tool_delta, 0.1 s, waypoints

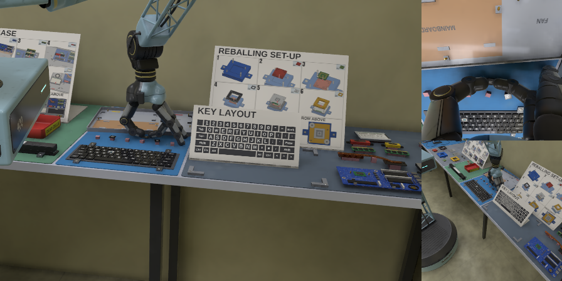R -164 493 1311, 3 100 1, 99 -3 -10, 9, tips 0 -19 158, 30 109 169, 0 13 160, -30 109 168. Camera 501, 2 35 94, 100 -6 0

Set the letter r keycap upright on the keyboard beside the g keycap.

R500500490501500500491t500503499i500502499m500496497r500493504
